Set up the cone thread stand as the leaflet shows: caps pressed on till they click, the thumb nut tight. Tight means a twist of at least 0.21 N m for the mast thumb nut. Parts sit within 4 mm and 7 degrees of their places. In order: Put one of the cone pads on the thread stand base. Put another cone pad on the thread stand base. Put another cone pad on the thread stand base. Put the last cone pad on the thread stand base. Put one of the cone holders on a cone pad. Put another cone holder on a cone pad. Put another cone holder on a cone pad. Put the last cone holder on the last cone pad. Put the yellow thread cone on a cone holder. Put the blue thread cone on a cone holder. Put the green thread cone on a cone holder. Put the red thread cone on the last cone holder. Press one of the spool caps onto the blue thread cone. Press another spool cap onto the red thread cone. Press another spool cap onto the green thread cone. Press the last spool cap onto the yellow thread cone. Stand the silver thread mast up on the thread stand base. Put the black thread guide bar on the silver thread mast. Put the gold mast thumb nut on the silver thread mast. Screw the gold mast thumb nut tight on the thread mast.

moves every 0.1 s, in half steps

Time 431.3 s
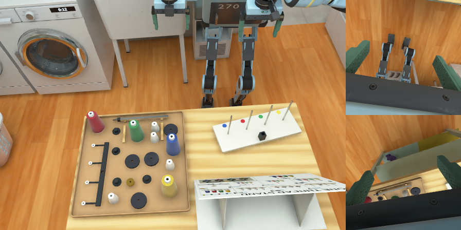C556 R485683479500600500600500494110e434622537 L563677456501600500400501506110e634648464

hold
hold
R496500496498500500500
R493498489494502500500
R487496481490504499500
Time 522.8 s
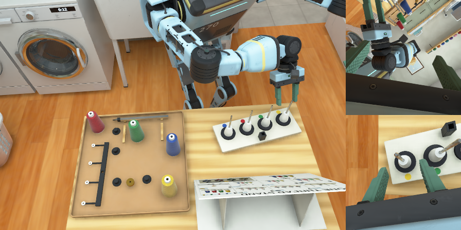C556 R591721413512587452403501476061e512669415 L629674415409538485481427434110e649673491

R473408484498500502500e473440492
R449436464
R426472450
R414492441
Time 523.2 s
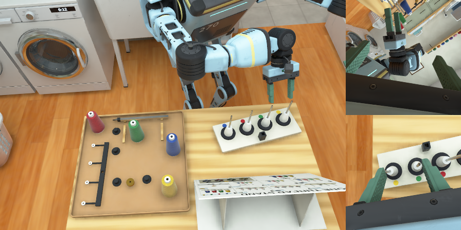C556 R578709405512586451403500476062e501661410 L629674415409538485481427434110e649673491

R412502441
R414506441
R412506441502500502500
R412506441
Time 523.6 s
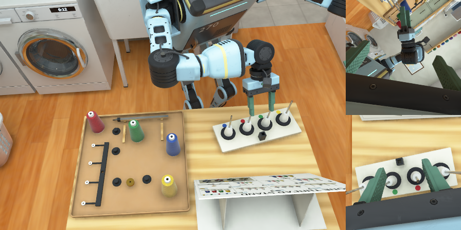C556 R559710392512587452403500476062e480662405 L629674415409538485481427434110e649673491

R412506441e406504497
R412506439e405502505
R412506441e407504509
R414502441
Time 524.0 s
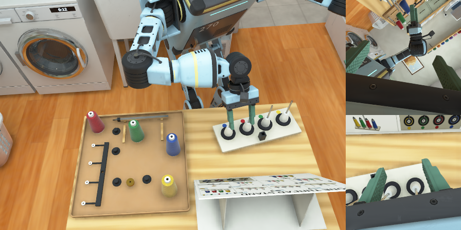C556 R543710380513586451403500476062e460663406 L629672415409538485480427435110e649672491

R410514443
R412502439
R414506441
R412504439
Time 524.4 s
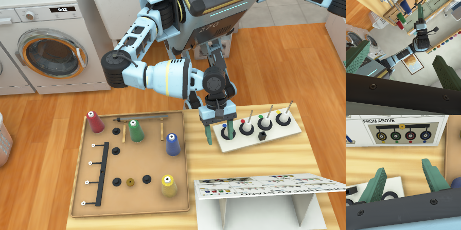C556 R524713368512587451403500476062e442666410 L629674415409538485480427434110e649673491

R414506441e438506527
R412506441e444506528
R414506441e452504526
R412506441
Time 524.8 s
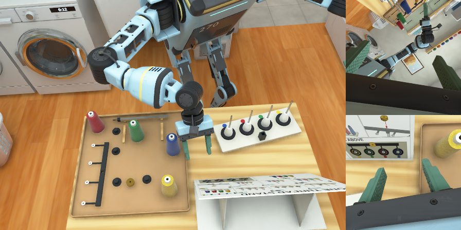C556 R502714353512586451403500476062e430668416 L629673415409538485481427434110e649673491

R414506441500500500500
R414508441
R414504441
R428504450
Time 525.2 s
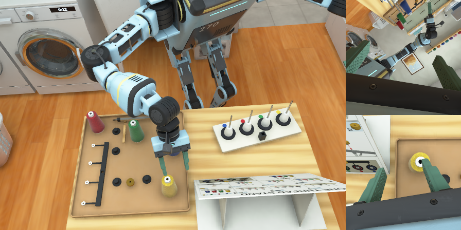C556 R483715341512587451403500476062e423670421 L629674415409538485481427434110e649673491

R447502464
R473500482
R490500493
hold
hold
